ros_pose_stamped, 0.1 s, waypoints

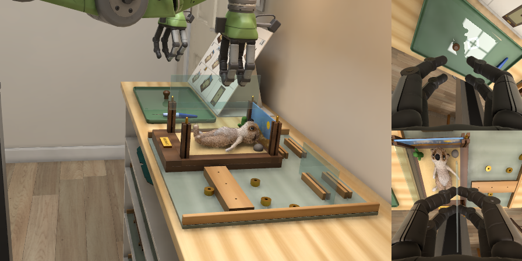R 452 -49 210, 0 0 -100, 0 -100 0, 0, tips 18 -5 146, 18 7 146, -18 7 146, -18 -6 146. L 406 476 156, -8 -4 -100, 50 -87 0, 32, tips 19 24 147, 18 -24 146, -18 -24 147, -18 24 147. Base. Camera 108 -1015 455, 25 91 -34, 97 -24 7
right_pose: {position: {x: 0.4516, y: -0.0489, z: 0.2097}, orientation: {x: -1.000, y: 0.002, z: 0.002, w: 0.000}}
right_gripper: {position: 0.0000}
right_thumb: {thumb_x: 0.0182, thumb_y: -0.0052, thumb_z: 0.1456}
right_index: {index_x: 0.0184, index_y: 0.0071, index_z: 0.1457}
right_middle: {middle_x: -0.0184, middle_y: 0.0065, middle_z: 0.1459}
right_ring: {ring_x: -0.0184, ring_y: -0.0058, ring_z: 0.1456}
left_pose: {position: {x: 0.4056, y: 0.4762, z: 0.1560}, orientation: {x: 0.965, y: 0.259, z: -0.043, w: 0.011}}
left_gripper: {position: 0.0317}
left_thumb: {thumb_x: 0.0185, thumb_y: 0.0236, thumb_z: 0.1466}
left_index: {index_x: 0.0184, index_y: -0.0240, index_z: 0.1465}
left_middle: {middle_x: -0.0184, middle_y: -0.0245, middle_z: 0.1470}
left_ring: {ring_x: -0.0184, ring_y: 0.0241, ring_z: 0.1467}
base: {forward: 0.0000, left: 0.0000, turn_left: 0.000}

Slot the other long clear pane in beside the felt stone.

right_pose: {position: {x: 0.4516, y: -0.0485, z: 0.2103}, orientation: {x: -1.000, y: 0.002, z: 0.001, w: 0.003}}
right_thumb: {thumb_x: 0.0182, thumb_y: 0.0198, thumb_z: 0.1297}
right_index: {index_x: 0.0184, index_y: -0.0283, index_z: 0.1205}
right_middle: {middle_x: -0.0184, middle_y: -0.0294, middle_z: 0.1200}
right_ring: {ring_x: -0.0184, ring_y: 0.0292, ring_z: 0.1206}
left_pose: {position: {x: 0.4054, y: 0.4765, z: 0.1560}, orientation: {x: 0.965, y: 0.259, z: -0.043, w: 0.011}}
left_thumb: {thumb_x: 0.0185, thumb_y: 0.0233, thumb_z: 0.1466}
left_index: {index_x: 0.0184, index_y: -0.0234, index_z: 0.1463}
left_middle: {middle_x: -0.0184, middle_y: -0.0244, middle_z: 0.1470}
left_ring: {ring_x: -0.0184, ring_y: 0.0242, ring_z: 0.1467}
base: {forward: -0.0005, left: 0.0000, turn_left: 0.000}
